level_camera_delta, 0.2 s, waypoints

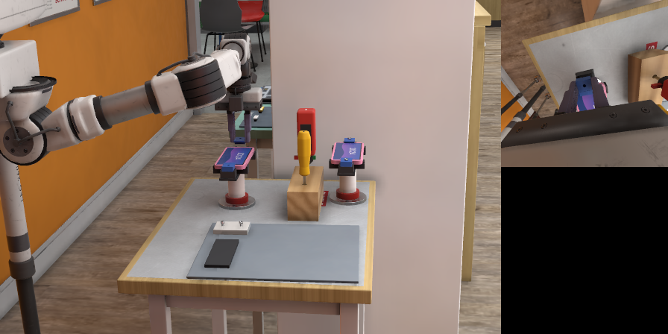R -43 523 1887, 1 100 1, 99 0 -16, 25. Base. Camera 665, -1 30 95, 100 3 0

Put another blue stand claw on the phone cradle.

R502503500499501500475 B500500500
